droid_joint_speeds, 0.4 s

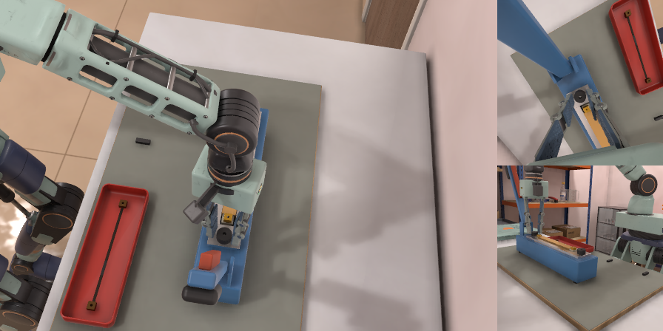R joints 33 46 31 81 -26 60 -75, 592 -130 132, 0 -1 -100, -98 19 0, 31. Torso joints 354. Base. Camera 635 -595 988, -2 58 -82, 99 14 7

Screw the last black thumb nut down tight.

[0.23, 0.15, 0.41, -0.01, -0.35, 0.12, -1.89, 0.77, 0.000, 0.000, 0.000, 0.000]
